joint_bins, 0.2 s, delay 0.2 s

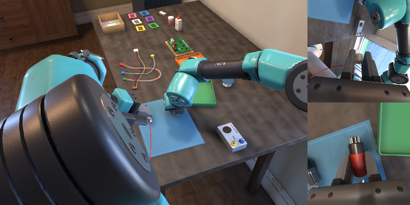R joints -11 72 52 129 -41 56, 845 -20 25, 49 -13 -86, -26 -97 0, 27. L joints 0 39 83 38 61 -16, 667 165 227, 4 -79 -61, 6 -61 79, 17. Camera 222 302 708, 68 -26 -69, -39 -92 -4

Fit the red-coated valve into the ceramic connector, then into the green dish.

127 125 129 132 125 127 1 128 128 128 128 128 128 1
